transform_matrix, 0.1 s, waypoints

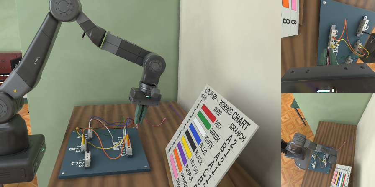R 564 -87 129, -25 7 -96, -95 -21 24, 7. Base. Camera 428 -1018 479, 15 96 -25, 99 -16 -1
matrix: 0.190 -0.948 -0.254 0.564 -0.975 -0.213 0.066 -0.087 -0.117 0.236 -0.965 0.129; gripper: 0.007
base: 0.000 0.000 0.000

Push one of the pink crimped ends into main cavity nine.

matrix: 0.044 -0.999 0.014 0.524 -0.870 -0.031 0.491 -0.137 -0.490 -0.034 -0.871 0.124; gripper: 0.000
base: 0.000 0.000 -0.001
